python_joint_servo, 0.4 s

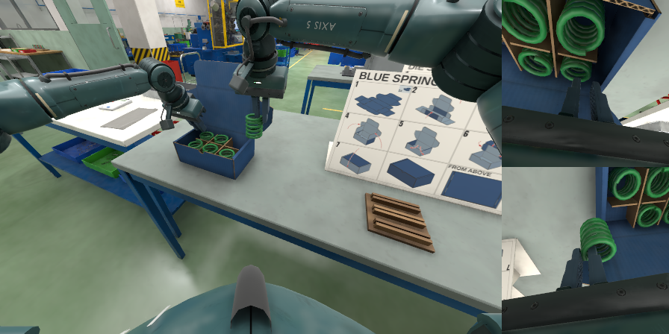R joints 119 10 -101 71 -77 90 -104, 544 -28 173, 26 -7 -96, 29 96 1, 10. L joints 104 36 -100 76 93 -63 16, 644 177 91, 46 -20 -87, 42 91 1, 16. Torso joints 243. Base. Head 0 40. Camera 114 0 360, 76 0 -65, 0 -100 0
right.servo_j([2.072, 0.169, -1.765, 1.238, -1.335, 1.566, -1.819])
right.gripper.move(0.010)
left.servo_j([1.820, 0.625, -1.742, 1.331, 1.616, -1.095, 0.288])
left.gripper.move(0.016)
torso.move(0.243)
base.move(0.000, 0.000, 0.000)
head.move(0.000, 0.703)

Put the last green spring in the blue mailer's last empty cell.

right.servo_j([1.995, -0.111, -1.788, 0.834, -1.348, 1.595, -1.806])
right.gripper.move(0.000)
left.servo_j([1.861, 0.611, -1.707, 1.300, 1.644, -1.162, 0.266])
